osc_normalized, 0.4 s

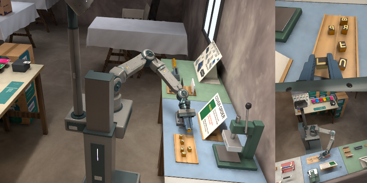R 88 -508 75, -74 -28 -61, -35 94 0, 23. Base. Camera -1305 -347 1107, 86 11 -50, 16 -99 6

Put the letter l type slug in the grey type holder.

[0.169, 0.055, 0.025, -0.014, 0.015, 0.700, 0.78, 0.000, 0.000, 0.000]
